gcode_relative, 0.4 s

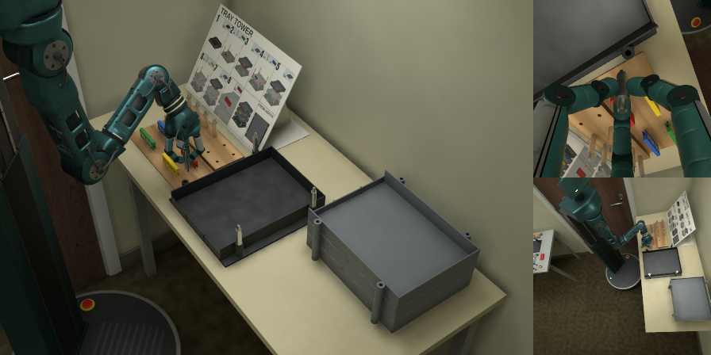R 298 222 133, 0 2 -100, -93 36 1, 9, tips 0 -13 152, 12 7 152, -11 6 152. Base. Camera 650 -1141 1363, -7 73 -68, 100 10 0

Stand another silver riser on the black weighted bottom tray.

G91 G1 X-3.8 Y-15.4 Z-4.4 A-0.6 B0.1 C0.5 S0.0
